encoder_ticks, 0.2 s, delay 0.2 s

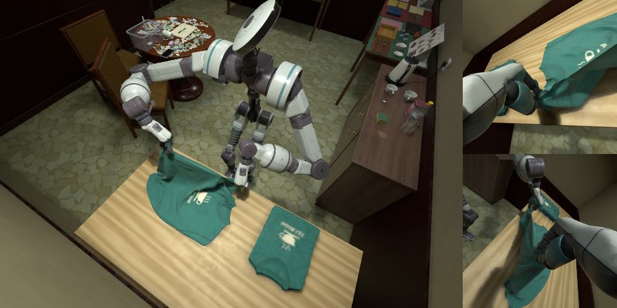R joints 71 63 -42 120 100 -77 -42, 563 -220 1089, 10 -1 -99, 1 100 -1, 0, tips 15 58 150, 30 71 156, 5 76 157. L joints 35 43 -39 142 14 -111 73, 463 186 901, -10 0 -100, -92 -38 9, 0, tips 12 -58 150, 31 -63 153, 3 -71 158. Torso joints 503. Base. Camera 985 370 2012, -51 -24 -83, -49 87 5
2853,2765,1566,3415,3191,1175,1572,0,15,58,150,30,71,156,5,76,157,2449,2542,1600,3667,2209,780,2879,0,12,-58,150,31,-63,153,3,-71,158,503,0,0,2048

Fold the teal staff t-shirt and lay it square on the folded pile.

2806,2750,1600,3409,3177,1156,1570,0,26,85,135,29,41,142,7,55,147,2418,2499,1639,3671,2180,746,2826,0,26,-89,135,28,-41,142,7,-52,147,514,0,0,2048
